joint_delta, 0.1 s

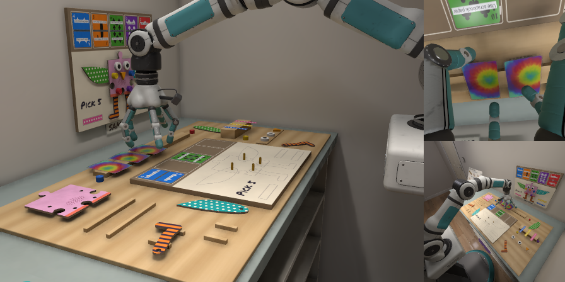R joints -4 53 61 0 66 -24, 752 50 61, 1 0 -100, 88 47 1, 91, tips 0 -54 147, 113 -37 129, 32 43 146, -31 43 147, -111 -36 131. Torso joints 642. Base. Camera 171 903 336, 40 -88 -27, -91 -42 0

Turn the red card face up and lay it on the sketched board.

R516515476502513698501i500500500m500500500r500500500l498499498 B500500500
